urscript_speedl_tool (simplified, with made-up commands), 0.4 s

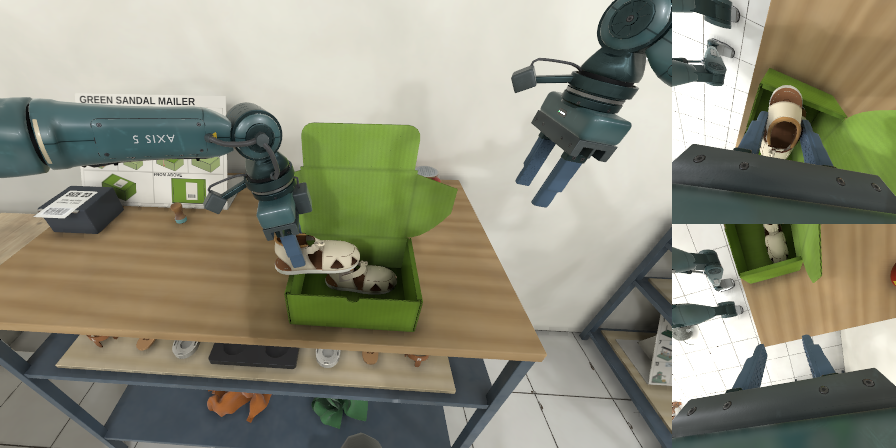R 294 236 394, -16 99 1, 8 0 100, 50. L -65 350 383, 20 98 2, -10 0 100, 44. Base. Head 4 38. Camera 496, 0 61 79, 100 0 0

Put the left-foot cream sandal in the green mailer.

right: speedl(in_tool([0.000, 0.000, 0.000, 0.00, 0.00, 0.00]), a=5)
right: rq_move(139)
left: speedl(in_tool([-0.103, -0.018, 0.022, 0.06, -0.02, 0.36]), a=5)
left: rq_move(176)
set_base([0.000, 0.000, 0.000])
set_head([0.00, 0.00])
